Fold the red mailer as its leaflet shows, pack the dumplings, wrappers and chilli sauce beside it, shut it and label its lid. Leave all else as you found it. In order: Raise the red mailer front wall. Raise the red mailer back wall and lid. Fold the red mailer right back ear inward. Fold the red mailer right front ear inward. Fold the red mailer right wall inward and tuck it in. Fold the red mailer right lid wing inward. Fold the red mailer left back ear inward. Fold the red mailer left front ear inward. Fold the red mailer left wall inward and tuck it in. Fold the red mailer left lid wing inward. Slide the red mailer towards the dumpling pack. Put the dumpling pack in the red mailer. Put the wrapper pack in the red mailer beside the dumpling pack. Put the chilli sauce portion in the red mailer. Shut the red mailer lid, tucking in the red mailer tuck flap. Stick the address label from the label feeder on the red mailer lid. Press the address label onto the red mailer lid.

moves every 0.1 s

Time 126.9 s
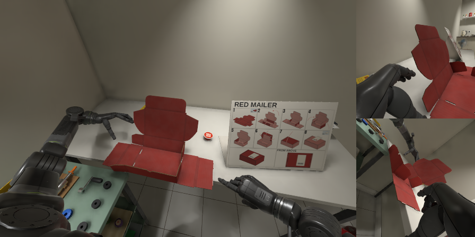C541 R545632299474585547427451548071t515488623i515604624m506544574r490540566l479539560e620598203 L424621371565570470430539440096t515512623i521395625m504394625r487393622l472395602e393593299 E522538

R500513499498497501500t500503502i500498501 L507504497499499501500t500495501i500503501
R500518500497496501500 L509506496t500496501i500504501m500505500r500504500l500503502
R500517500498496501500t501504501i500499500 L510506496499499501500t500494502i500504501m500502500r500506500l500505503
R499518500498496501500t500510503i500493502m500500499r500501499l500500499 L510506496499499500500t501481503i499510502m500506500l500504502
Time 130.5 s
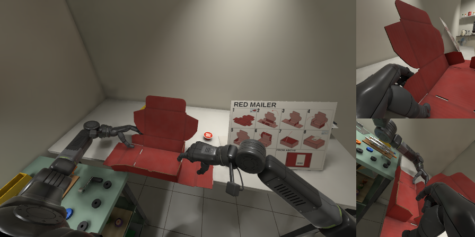C540 R505615316469594515415466541052t515501625i514593625m506544574r490540566l479539559e598602255 L439637365566570472430543442055t524483624i521413626m504414625r488413622l472411609e395605292 E522538

L500510494514506496500t474517495
R500500502 L500510495514506496500t485513500m500501500r500502500l500502500
L500509496515506496500t491504502i500504500m500503500r500506500l500506500
L500508496514506496500t492498502i500508500m500504500
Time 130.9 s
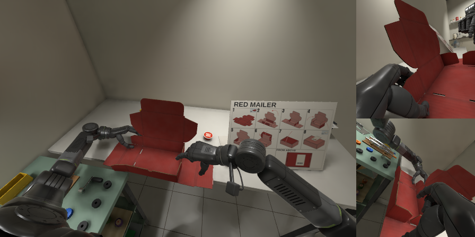C540 R505615316469594515415466541060t515495625i514598625m506544574r490540566l479539559e599602255 L439637363568571479429555456049t524478622i521414626m504415625r488415622l472414609e396607291 E522538

L502507496513506496500t492504502i500505500m500502500
L504506497509504497500t491508502m500502500r500499500
Lt491513502i500499500m500498500r500495500l500494500
Lt491515502i500498500
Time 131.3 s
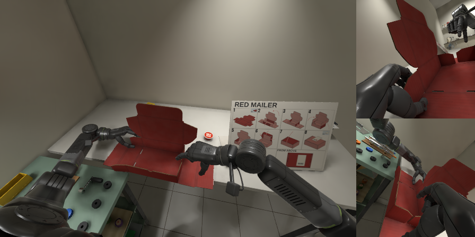C541 R506615315469594515415466541060t515495625i514598625m506544574r490540566l479539559e599602254 L439637362569570484429562467040t524473622i520418626m504417625r488416622l472415609e397607290 E522538

Lt492516502
Lt492517502i501498500
Lm500499500
R501500501 Lt492517502
R502500502 Li500499500
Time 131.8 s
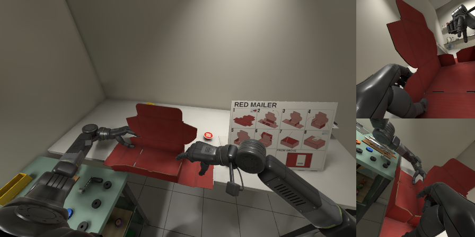C541 R506615316469594515415466541060t515495625i514598625m506544574r490540566l479539559e599602254 L439637362569570484429562467044t523474623i521416626m504415625r488414622l472411609e397608291 E522538

Lt492517502
R502500502 Li500499500
Lt492518502
R501500501 Lm500499500
hold
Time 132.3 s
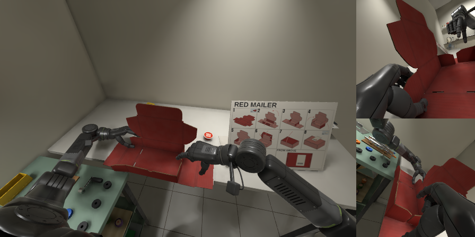C541 R506615316469594515415466541060t515495625i514598625m506544574r490540566l479539559e599602254 L439637362569570484429563467045t523474623i521415626m504414625r488414622l472411609e397608291 E522538

R507502497497503502500t500499500i500502500
R520506490493508505500
R532510484490512508500t500498500i500502500
R536512481488514509500
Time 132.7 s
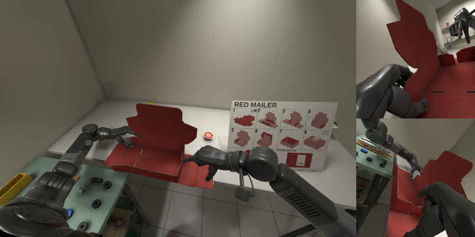C541 R512617313465593511421464551063t515494625i514600625m506544574r490540566l479539559e603604247 L439637362570570484429563467045t523474623i521415626m504414625r488414622l472411609e398608291 E522538

R536512481488514510500t500498500i500502500
R535512481488515510500
R534515482488514510500t501498499i501502499
R532518483488514510500
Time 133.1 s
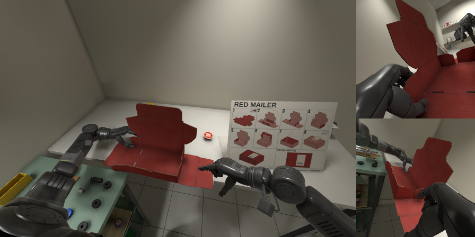C541 R526623304453588504440465572065t515492624i515600626m506544574r490540566l479539559e611605229 L439637362569570484429563467045t523474623i521415626m504414625r488414622l472411609e397608291 E522538

R529524485489514511500t500497499i500504499
R526529485490514512500
R523535486491514513500t500498500i500505499
R520538488492514513500t500499500
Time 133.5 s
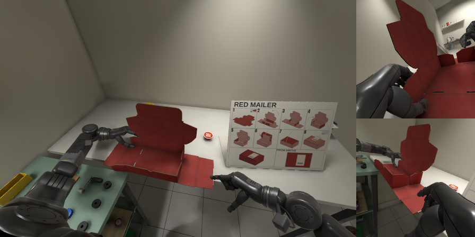C541 R535634298440580503461467586070t515489623i515604624m506544574r490540566l479539559e614606212 L439637362569570484429563467045t523474623i521415626m504414625r488414622l472411609e397608291 E522538

R517542490493513513500t500499500i500502499
R513543491494511511500
R506541495496508508500
R496535500498504504500
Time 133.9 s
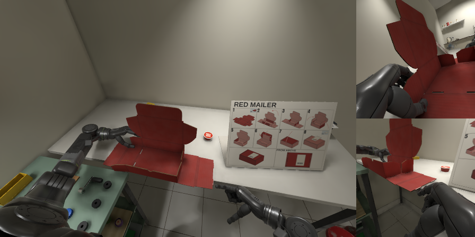C540 R539649295430571507478469592072t515488623i515605623m506544574r490540566l479539559e611609201 L439637362569570484429563467045t523474623i521415626m504414625r488414622l472411609e397608291 E522538

R487524504
R480512506
R481499506
R489488504500499499500e505496510
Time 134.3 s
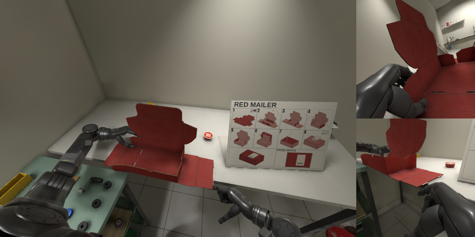C541 R532653296430571507478469593072t515488623i515605623m506544574r490540566l479539559e607614203 L439637362569570484429563467045t523474623i521415626m504414625r488414622l472411609e397608291 E522538

R498481502500498498500
R502478502500497498500
R501476503501496497500
R499472504503494495500
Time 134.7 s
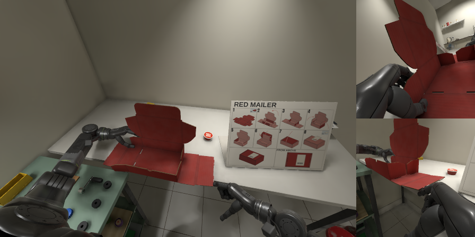C541 R532644297432573504473469591072t515488623i515605624m506544574r490540566l479539559e610611206 L439637362569570484429563467045t523474623i521415626m504414625r488414622l472411609e397608291 E522538

R497469505504493493500t500501500i500499500
R495468507504492492500
R496474506503494494500i501500500
R498485504502496497500
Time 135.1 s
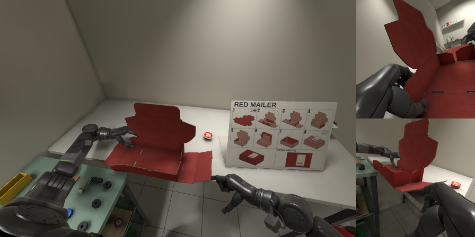C541 R530634298439579503462468587070t515489623i515603624m506544574r490540566l479539559e613608212 L439637362570570484429563467045t523474623i521415626m504414625r488414622l472411609e397608291 E522538

hold
Ri501500500
R500500501500500500500i501498500
Ri501497501
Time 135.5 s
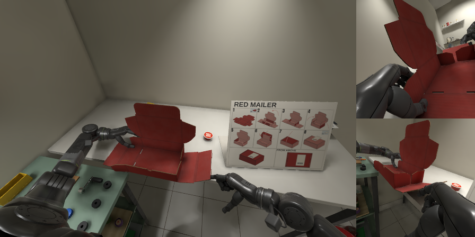C541 R530633299439579502461468586069t515489623i516601624m506544574r490540566l479539559e613607213 L439637362569570484429563467045t523474623i521415626m504414625r488414622l472411609e397608291 E522538

Ri500497501
Ri500496501
Ri500496501
R500500501i501496501
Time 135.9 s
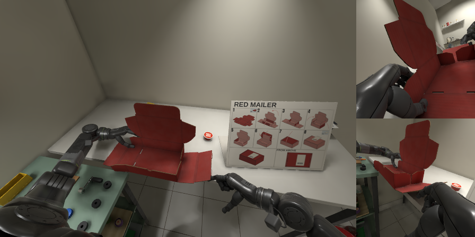C541 R530633299439579502461468586066t515489623i515597626m506544574r490540566l479539559e613607213 L439637362569570484429563467045t523474623i521415626m504414625r488414622l472411609e397608291 E522538

R499500501i501497501
Ri501498501
hold
hold
hold
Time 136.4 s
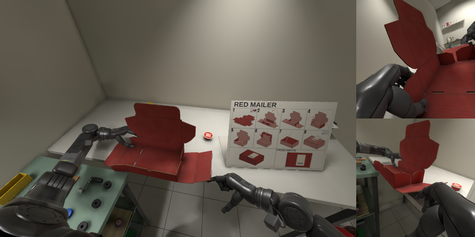C541 R530633298439579502461468586065t515489623i516593627m506544574r490540566l479539559e613608213 L439637362569570484429563467045t523474623i521415626m504414625r488414622l472411609e397608291 E522538

hold
Ri500501499
Ri500502499
hold
Ri500503500
Ri500502500
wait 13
Ri500502499
hold
Ri500502500
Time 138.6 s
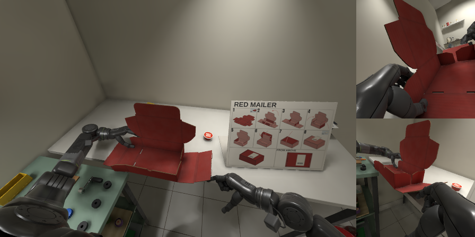C541 R530633299439579502461467586066t515489623i515595626m506544574r490540566l479539559e613608213 L439637362569570484429563467045t523474623i521415626m504414625r488414622l472411609e397608291 E522538

Ri500501500
hold
Ri500499500
hold
hold
hold
Ri501499500
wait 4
Ri500500501
Ri500499501
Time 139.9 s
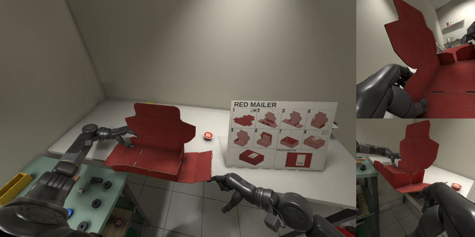C541 R530633299439579502461468586066t515489623i515595627m506544574r490540566l479539559e613608213 L439637362569570484429563467045t523474623i521415626m504414625r488414622l472411609e397608291 E522538

hold
Ri501500500
hold
Ri501503499
Ri500503499
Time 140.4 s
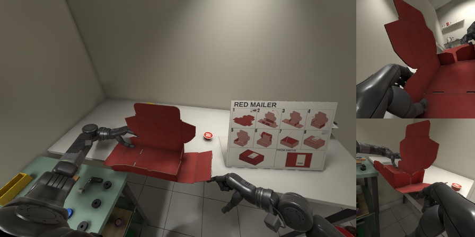C541 R530633299439579502461467586065t515489623i516594627m506544574r490540566l479539559e613608213 L439637362569570484429563467045t523474623i521415626m504414625r488414622l472411609e397608291 E522538

Ri500504499
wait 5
Ri500501500
hold
hold
hold
hold
Ri499501499
hold
hold
Ri500501500
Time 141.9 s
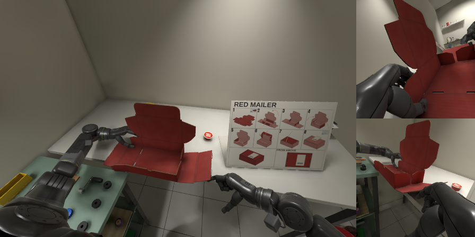C541 R530633299439579502461467586067t515489623i515597626m506544574r490540566l479539559e613608213 L439637362569570484429563467045t523474623i521415626m504414625r488414622l472411609e397608291 E522538

hold
Rt500502501i501498501
R497492505501497498500t500501501
R491480510504493495500t500502501i501496502
R485471514506489492500t501500500i501499500
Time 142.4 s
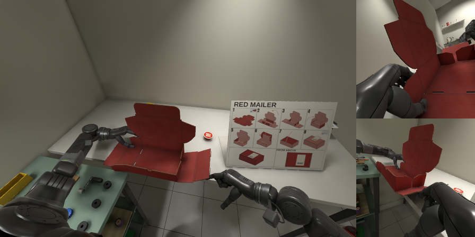C541 R528629301442582502455466583063t515490624i515593627m506544574r490540566l479539559e612607217 L439637362569570484429563467045t523474623i521415626m504414625r488414622l472411609e397608291 E522538

R483468516507488490500t500502500i501498500
R482472517508487490500t500501500i501502499
R481477517509487490500t500501500i500502500
R480483516509487490500i500503500
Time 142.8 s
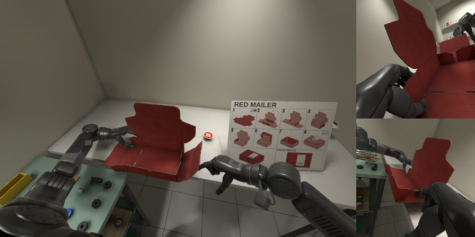C541 R521619307454589502437465570061t515492624i516592627m506544574r490540566l479539559e610605232 L439637362569570484429563467045t523474623i521415626m504414625r488414622l472411609e397608291 E522538

R480485516510487490500t500502500i500501500
R478487516510487491500
R475490518511488492500t499502501i499502500
R472493519512489492500t500502500i499506499
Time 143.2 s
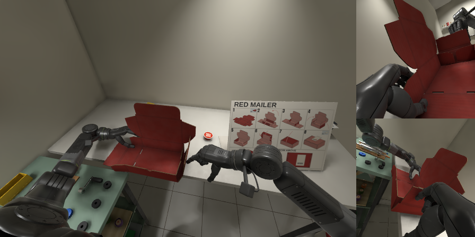C541 R512615313464593508422465553060t515494624i515592627m506544574r490540566l479539559e604603247 L439637362569570484429563467045t523474623i521415626m504414625r488414622l472411609e397608291 E522538

R471495519513489492500t500502500i499506498
R477496515510491494500i499506498
hold
R498499502i500508497
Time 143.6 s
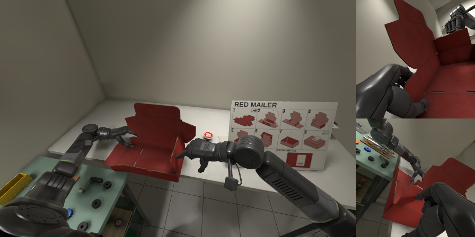C541 R505614318469594515415466541058t515496624i515592627m506544574r490540566l479539559e598601256 L439637362570570484429563467045t523474623i521415626m504414625r488414622l472411609e398608291 E522538

Ri500509496
R501500501500500500500i500510495
R500500501
R499502502501499501500t500502500i500502499
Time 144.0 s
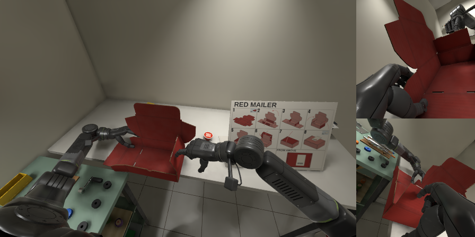C541 R505614318469594515415466541061t515496624i515599623m506544574r490540566l479539559e598601256 L439637362569570484429563467045t523474623i521415626m504414625r488414622l472411609e397608291 E522538

R493509507503494506500
R487516513505490509500t500504500i501496501
R485518514509491507500t500503501i501493502
R486515512512495504500t500503500i500495501
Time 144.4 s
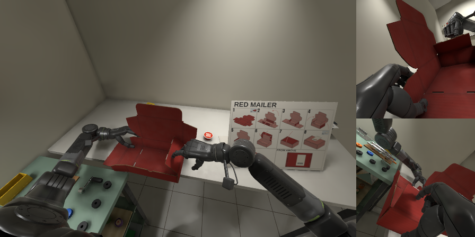C541 R500619322459589519415455528053t515499625i516591625m506544574r490540566l479539559e594605256 L439637362569570484429563467045t523474623i521415626m504414625r488414622l472411609e397608291 E522538

R488512508513498501500t499503500i499495500
R490510507513499500500t500512500i500488500m500500498r500500498l500500499
R492509506510500499500t501526499i501474498m500500497r500500497l500500497
R493509505507500499500t502529497i502471496m500500497r500500497l501500497
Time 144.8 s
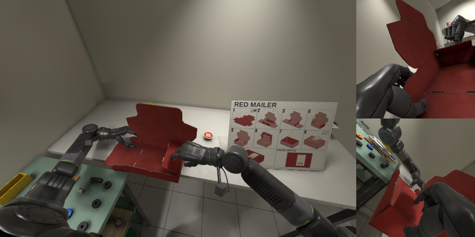C541 R496622325458585532415451520025t516519625i516573625m506544572r490540564l479539557e591609255 L439637362570570484429563467045t523474623i521415626m504414625r488414622l472411609e397608291 E522538

R494507504503500498500t500496500i500507500m500500502r500500502l500500502
R496506503500500497500t499489500i499514501m500500502r500500502l500500502
R495506503498500495500t499487500i498519501m500500502r500500502
R496506502498500494500t500499500i499507500m500500501l500500501
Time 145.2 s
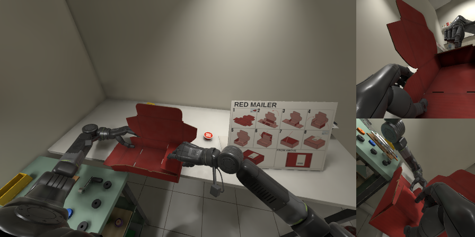C541 R494624326462587533413455519038t515512624i515584625m506544573r490540565l479539559e589609256 L439637362570570484429563467045t523474623i521415626m504414625r488414622l472411609e397608291 E522538

R497506501497500492500t500502500i500502500
R498506501497500491500i500499500
Ri501497500
R500501501i501496500
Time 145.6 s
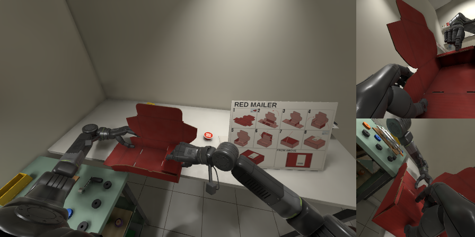C541 R493626326470591530409463520035t515514624i514585625m506544574r490540566l478539560e587607260 L439637362570570484429563467045t523474623i521415626m504414625r488414622l472411609e398608291 E522538

Rt501513499i502487500m500500499r500500499l501500499
Rt502527495i503473496m500500497r500500497l501500497
Rt503535490i504466492
Rt502528492i502478494m500500497r500500497l501500497
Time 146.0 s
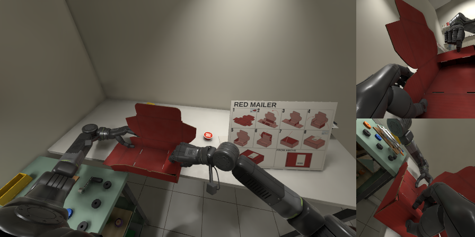C541 R494626326471591530409464520013t517525623i517561622m506544571r490540563l479539557e587607260 L439637362569570484429562467046t522475623i521415626m504414625r488414622l472411609e397607291 E522538

Rt500523494i500491498m500500497r500500497 Lt493510502i500507500m500509500r500514500l500511501
Rt499514498i499500501m500500497r500500497l501500498 Ll500515500
Rt499510499i499505502m500500497r500500497l500500498 Lt493517502i500498500m500498500r500499500l500505500
Rt499505499i499508502m500500497r500500497l500500498 Lr500489500l500490499
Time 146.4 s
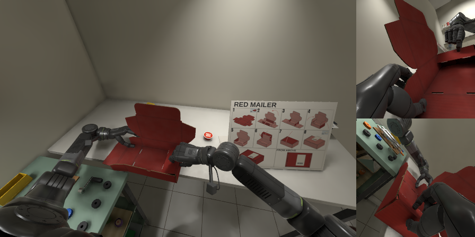C541 R494626326471591530409464520014t516525624i516564624m506544567r491540559l479539554e587607260 L439637362569570485429563467041t521473623i521417626m504418625r488421622l472421610e397607291 E522538

Rt499503499i499508501m500500497r499501498l500501498
Rt499502500m500501498l500501499
R499500501500500500500t499502500i500503501m500501500r499502500l500501500
Rt498502500i500502501m500500502r500501502l500500502
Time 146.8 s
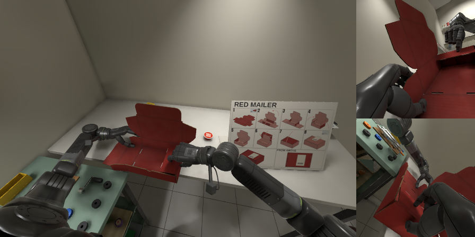C541 R493626326471591530409464520021t516522625i515572625m506545565r490541558l479540553e587607260 L439637362570570485429563467044t521473623i521414626m504414625r488414622l472412609e397607291 E522538

Ri500502500m500499503r500500503
Rm500499504r500500503l500500503
R499499501500500499500t499502499i500501500m500500502r500500501l500500501
R498501502498500493500t500501500i500500501m500501499r500500499l500500499
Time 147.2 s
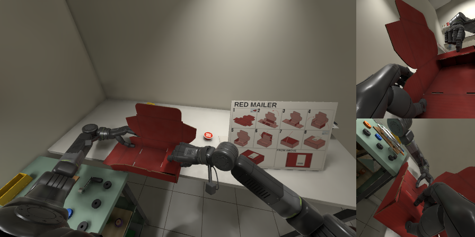C541 R493626326472591530409465521023t516521625i515574625m506544569r490541561l478540556e587607260 L439637362570570485429563467045t521473623i521414626m504414625r488414622l472412609e397607291 E522538

R497503502496500487500t500498500i500501500m500501497r500500498
R496504502495500483500t500498500i500502500
R497506502495500482500t500499500i500501500
R498506502496500482500t500499500i500501500
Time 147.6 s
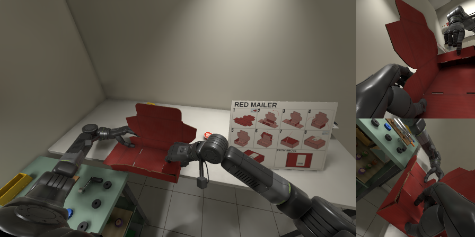C541 R493628326493597524403487522026t516519625i515575625m506544566r490541559l478540554e583601268 L439637362570570485429563467044t521473623i521414626m504414625r488414622l472412609e398607291 E522538

R499506501496500482500t500498500i500502500
R498506501496500482500i500503500
R499507501496501482500t500503499i501499500m500499508r500499507l501499505
R499508501496500482500t500510498i501492499m500499507r500499506e479480519
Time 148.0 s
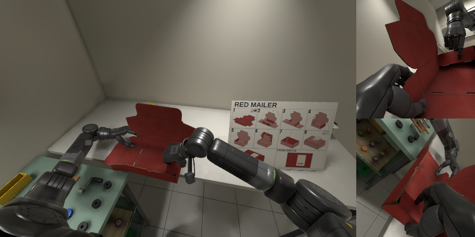C541 R493631326516597519403512523026t516520624i515577625m506543571r490540563l479539557e576594275 L439637362570570485429563467045t521473623i521414626m504414625r488414622l472412609e398608291 E522538

R500507500496500482500i501491500m500500503r500500503l501500502e481475519
R501507500497500483500r500501499e481470520
R501507500497500484500t500507499i500494499e482471517
R502505500498500490500t501509499i501493499m500500499r500500498l500500499e487481511
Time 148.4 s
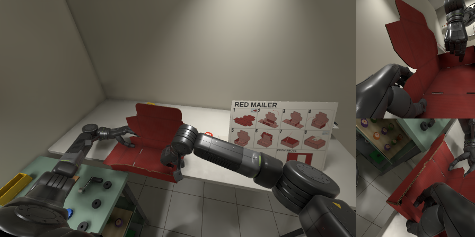C541 R494633326537592515408534521017t515525623i515569624m506544571r490541564l479539558e569584283 L439637362569570485429563467045t521473623i521414626m504414625r488414622l472412609e398608291 E522538

R501502500499500496500t501509499i501494499m500500498l500500499
Rt501510498i501494499r500500498l500500498
Rt501511498i501492498m500500498r500501498
Ri501492498m500500497r500500497l500501498
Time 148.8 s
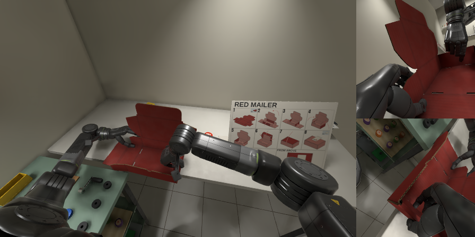C541 R494633326539591515409535521013t516528623i516566624m506544569r490541561l479540555e568582284 L439637362569570485429563467045t521473623i521414626m504414625r488414622l472412609e398607290 E522538

Rt501512497i501492498m500500497r500500497l501501498
R500501501t501514497i501490498m500500497l501501498
R501502501500500501500t501515496i501489497m500500497r500501498l500501498
R502503501t502516496i502488497m500501499
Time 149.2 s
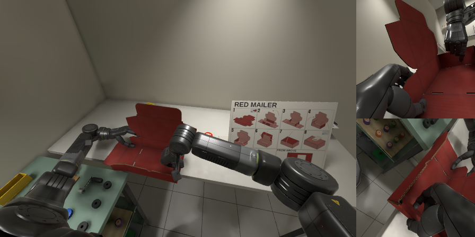C541 R494633326538591515409535521012t516528623i516566624m506544565r490541558l479541553e568582284 L439637362569570485429563467045t521473623i521414626m504414625r488414622l472412609e398608291 E522538

R503503501500500502500t502519495i502486496m500500501r499501500
R504504501t502520494i502485495l500499501
R505505501t502520494i502483495r500500501
R505505501500501501500t502521494i502482495m500500501
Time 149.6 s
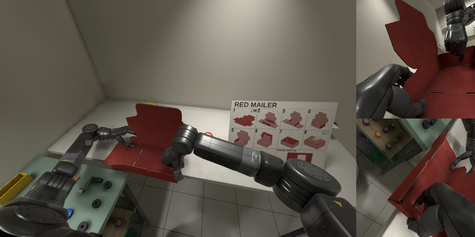C541 R494634326537592515408533521011t516529623i515566624m506544566r490542559l478540553e569583283 L439637362570570485429563467044t521473623i521414626m504414625r488414622l472412609e398608291 E522538

R506506501500501501500t503522493i503481494
R506507501
R507507502500500501500t503523492i503479493
R507508502
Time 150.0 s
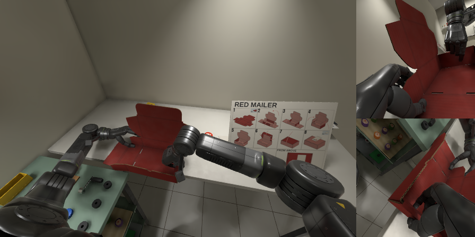C541 R495634326535592515408531522010t515530623i515565624m506544566r490542559l478540553e571583283 L439637362570570485429563467044t521473623i521414626m504414625r488414622l472412609e398608291 E522538

R508508502500501500500t504524491i504477492
Rt504525490i504476491m500501499
hold
Rt504526490i505474490r500500499l500501499
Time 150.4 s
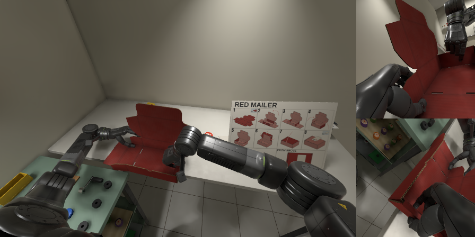C541 R495634326534593516407530522008t515532623i515565624m507545565r490542559l478540553e572584282 L439637362570570485430563467044t520473623i521414626m504414625r488414622l472412609e398608291 E522538

R507508502
Rt504527489i504473489r500501499
Ri501472488m500500499
Rt502528487i501474488
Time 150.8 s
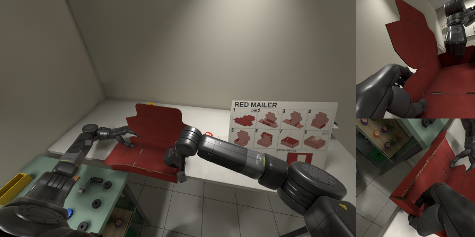C541 R496635326535592515408531523000t517536622i517555622m506545565r490542558l478541553e572584282 L439637362570570485429563467045t521473623i521414626m504414625r488414622l472412609e398608291 E522538

Rt503530486i504479490r499500499
Rt504531485i504478489l501500499
R503504500500500503500t504532484i503476488m500499499
R504504500501500508500t504530485i504478489r500501499
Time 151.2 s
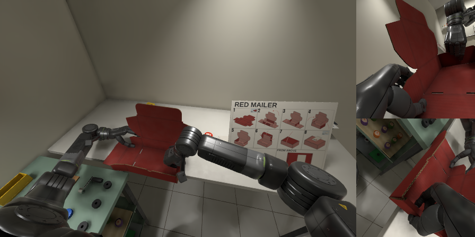C541 R496635326534593515407530523000t517536622i517555622m506546565r490542557l478541552e572584282 L439637362570570485429563467044t521473623i521414626m504414625r488414622l472412609e398608291 E522538

R505503500502500513500t504528487i504479491m500499498
R505503500503500516500t504528487i503481491m500499498l500501499
R506503500503500517500t504528488i503483492m500499499r500500499
R507503500504501518500t504528488
